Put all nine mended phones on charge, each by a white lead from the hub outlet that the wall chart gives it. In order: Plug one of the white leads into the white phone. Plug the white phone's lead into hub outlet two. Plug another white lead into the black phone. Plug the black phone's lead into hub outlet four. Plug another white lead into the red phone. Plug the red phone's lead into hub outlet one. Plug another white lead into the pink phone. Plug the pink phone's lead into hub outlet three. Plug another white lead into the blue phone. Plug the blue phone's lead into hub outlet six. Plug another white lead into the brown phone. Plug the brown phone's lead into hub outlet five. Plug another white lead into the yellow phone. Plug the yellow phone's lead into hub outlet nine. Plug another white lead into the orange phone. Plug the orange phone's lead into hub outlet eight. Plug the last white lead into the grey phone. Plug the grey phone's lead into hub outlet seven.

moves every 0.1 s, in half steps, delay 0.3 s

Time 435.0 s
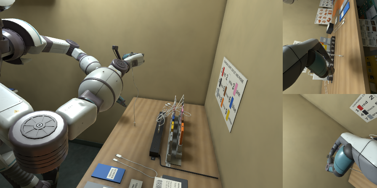C526 R487552494475500597597500525002t524542634i527573635m509555579e442570328 L473650508565576508469517593010t521463653i523420655m509446593e357571600

L499504496
hold
hold
L507512495496502501500
L514526486494502501500
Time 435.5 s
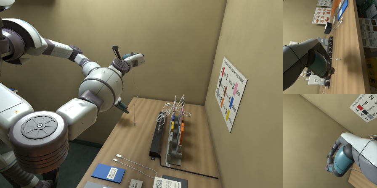C526 R487552494475500597597500525002t524542634i527573635m509555579e442570328 L475655503565576508469517593010t521463653i523420655m509446593e359575598

L525542474492500499500
R500500500 L531552463490500499500
L530552455492502499500
L527542452
L525532464
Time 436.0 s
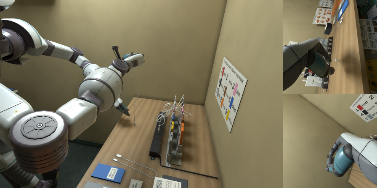C526 R487552494475500597597500525002t524542634i527573635m509555579e442570328 L479662498564576504469522593010t521463653i523420655m509446593e364584593

L525520480
L525512494
L524510499
L518506501
L512504502
